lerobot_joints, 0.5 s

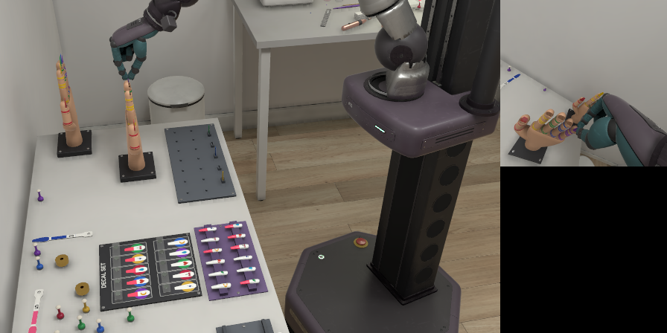R joints 37 31 14 90 -14 16 5, 622 -254 1000, 11 -7 -99, 93 -36 12, 0, tips 15 40 123, 17 52 125, 7 45 62, -10 43 56, -22 41 51. Torso joints 654. Base. Camera 922 966 1629, -37 -72 -58, -90 44 1
{"j1.pos": 36.6, "j2.pos": 31.0, "j3.pos": 13.8, "j4.pos": 90.3, "j5.pos": -13.7, "j6.pos": 15.7, "j7.pos": 4.8, "grip.pos": 0, "thumb_x.pos": 15.1, "thumb_y.pos": 39.7, "thumb_z.pos": 123.5, "index_x.pos": 17.2, "index_y.pos": 51.5, "index_z.pos": 125.2, "middle_x.pos": 6.6, "middle_y.pos": 44.8, "middle_z.pos": 62.4, "ring_x.pos": -9.8, "ring_y.pos": 43.1, "ring_z.pos": 55.9, "little_x.pos": -21.7, "little_y.pos": 41.4, "little_z.pos": 51.3, "t1.pos": 653.9, "forward.pos": 0.0, "left.pos": 0.0, "turn_left.pos": 0.0}

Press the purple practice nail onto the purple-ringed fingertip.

{"j1.pos": 36.4, "j2.pos": 31.3, "j3.pos": 13.4, "j4.pos": 90.9, "j5.pos": -13.9, "j6.pos": 14.7, "j7.pos": 5.0, "grip.pos": 0, "thumb_x.pos": 20.1, "thumb_y.pos": 67.3, "thumb_z.pos": 110.0, "index_x.pos": 22.4, "index_y.pos": 24.4, "index_z.pos": 110.7, "middle_x.pos": 6.6, "middle_y.pos": 44.8, "middle_z.pos": 63.5, "ring_x.pos": -9.9, "ring_y.pos": 42.5, "ring_z.pos": 56.0, "little_x.pos": -21.0, "little_y.pos": 40.9, "little_z.pos": 51.6, "t1.pos": 653.8, "forward.pos": 0.0, "left.pos": 0.0, "turn_left.pos": 0.0}
